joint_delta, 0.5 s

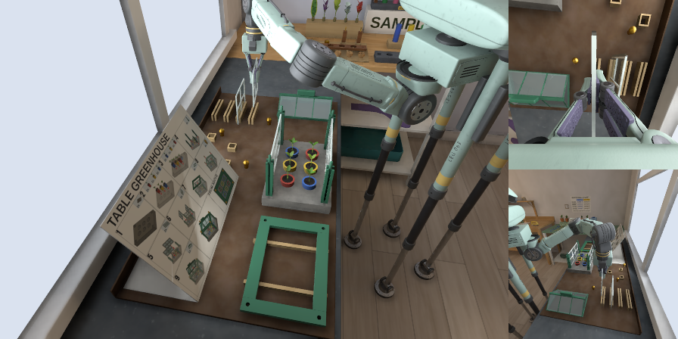R joints 2 115 85 85 -110 -105 27, 601 -365 190, 8 15 -99, 90 -43 1, 3. Torso joints 618. Base. Camera 939 649 750, -22 -69 -69, -94 33 -2

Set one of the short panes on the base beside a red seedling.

R396536440572413471288497 B500500500
